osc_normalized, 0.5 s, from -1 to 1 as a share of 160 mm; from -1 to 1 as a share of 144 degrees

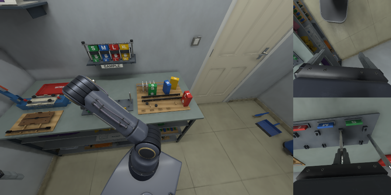R 628 -339 101, 22 -35 -91, 84 54 -1, 5. L 409 176 302, 0 0 -100, 0 100 0, 110. Base. Head -63 49. Camera 9 -70 737, 29 -59 -75, -89 -45 0

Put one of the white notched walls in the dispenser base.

[0.016, -0.024, -0.043, 0.026, 0.014, 0.000, 1.00, -0.001, -0.002, 0.001, 0.000, 0.000, 0.000, -1.00, 0.000, 0.000, 0.000, 0.000, 0.000]
